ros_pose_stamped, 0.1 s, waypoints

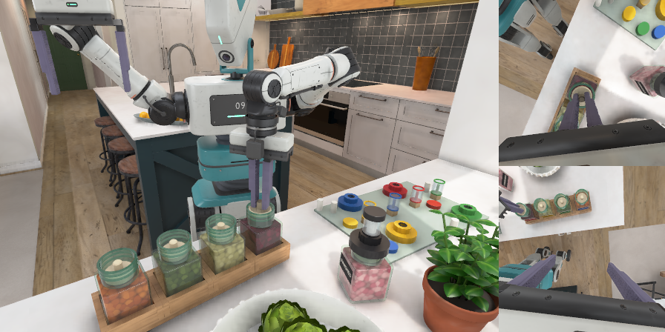R 344 -375 408, 0 0 -100, 0 -100 0, 128. L 481 -43 156, 0 0 -100, 62 78 0, 15. Base. Camera 1053 -223 500, -89 24 -39, 26 97 0
right_pose: {position: {x: 0.3436, y: -0.3754, z: 0.4085}, orientation: {x: -1.000, y: 0.000, z: 0.000, w: 0.000}}
right_gripper: {position: 0.1280}
left_pose: {position: {x: 0.4806, y: -0.0430, z: 0.1559}, orientation: {x: 0.330, y: 0.944, z: -0.001, w: 0.001}}
left_gripper: {position: 0.0147}
base: {forward: 0.0000, left: 0.0000, turn_left: 0.000}

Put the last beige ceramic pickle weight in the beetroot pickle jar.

right_pose: {position: {x: 0.3430, y: -0.3757, z: 0.4076}, orientation: {x: -1.000, y: 0.000, z: 0.000, w: 0.000}}
left_pose: {position: {x: 0.4804, y: -0.0427, z: 0.1349}, orientation: {x: 0.336, y: 0.942, z: -0.001, w: -0.001}}
left_gripper: {position: 0.0097}
